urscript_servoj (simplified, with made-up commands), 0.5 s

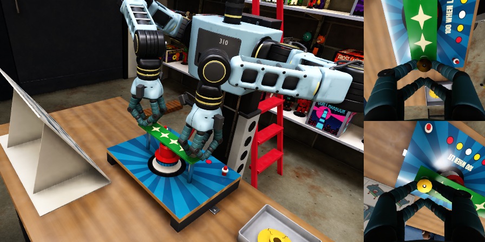R joints 116 0 -114 77 -58 74 131, 460 60 165, 0 0 -100, -45 89 0, 19, tips 18 -18 130, 19 18 131, -19 6 127, -19 -6 127. L joints 101 63 -96 111 -83 92 -135, 444 260 164, 0 -1 -100, -100 7 0, 19, tips 18 17 130, 19 -18 131, -19 -5 127, -19 6 127. Torso joints 715. Base. Camera 850 576 534, -63 -60 -49, -73 68 10
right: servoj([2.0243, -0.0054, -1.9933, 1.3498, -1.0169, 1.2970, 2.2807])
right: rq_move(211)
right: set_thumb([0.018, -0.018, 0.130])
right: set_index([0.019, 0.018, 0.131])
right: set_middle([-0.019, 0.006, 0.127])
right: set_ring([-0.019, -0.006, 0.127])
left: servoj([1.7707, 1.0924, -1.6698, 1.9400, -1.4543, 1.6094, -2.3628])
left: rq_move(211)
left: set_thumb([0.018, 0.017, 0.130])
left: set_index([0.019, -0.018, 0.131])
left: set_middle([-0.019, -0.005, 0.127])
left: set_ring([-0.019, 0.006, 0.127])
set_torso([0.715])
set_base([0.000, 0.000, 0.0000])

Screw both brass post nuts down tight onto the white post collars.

right: servoj([2.0329, -0.0064, -2.0052, 1.3499, -1.0036, 1.2902, 2.3882])
right: rq_move(171)
right: set_thumb([0.018, -0.025, 0.130])
right: set_index([0.019, 0.028, 0.131])
right: set_middle([-0.019, 0.021, 0.130])
right: set_ring([-0.019, -0.021, 0.130])
left: servoj([1.7632, 1.0840, -1.6620, 1.9293, -1.4609, 1.6140, -2.4858])
left: rq_move(170)
left: set_thumb([0.018, 0.027, 0.131])
left: set_index([0.019, -0.027, 0.131])
left: set_middle([-0.019, -0.021, 0.129])
left: set_ring([-0.019, 0.022, 0.130])
set_base([0.000, 0.000, -0.0001])
